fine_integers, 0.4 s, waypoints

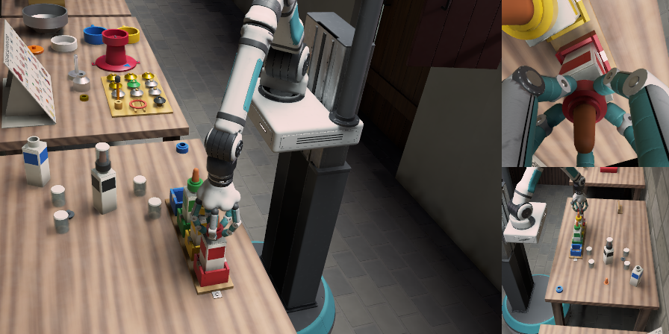R 372 378 181, 0 0 -100, -17 99 0, 38, tips 0 -28 146, 25 -8 146, 16 21 147, -16 22 146, -27 -8 147. Base. Camera 737 1358 1093, -34 -75 -56, -94 34 11
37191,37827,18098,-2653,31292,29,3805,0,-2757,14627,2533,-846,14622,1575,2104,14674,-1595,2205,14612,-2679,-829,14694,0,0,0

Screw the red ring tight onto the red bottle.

37154,37756,17820,10438,29600,-22,2305,0,-1228,13865,583,-177,13565,309,342,13516,-430,537,13555,-435,-135,13511,14,11,3
